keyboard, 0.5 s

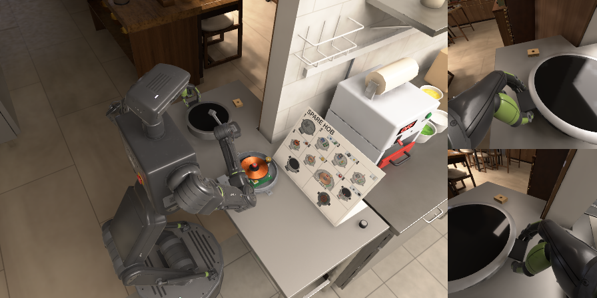R 34 1157 1082, -30 88 37, 78 0 62, 48, tips 15 14 125, 24 78 126, 7 78 125, -10 40 66, -22 39 59. L -139 1156 1298, 29 88 -37, -78 0 -62, 46, tips 15 -16 125, 23 -78 126, 6 -77 125, -10 -40 66, -21 -39 59. Base. Camera 1205, 2 76 65, 100 -2 0

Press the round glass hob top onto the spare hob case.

R> x20 thumb 1 14 -3 index 0 -6 -1 middle -1 -7 -2 ring 0 0 -2 little 0 0 -2 L> x19 thumb 2 -21 -5 index -1 9 -2 middle 0 9 -3 ring 0 0 -2 little 0 0 -1
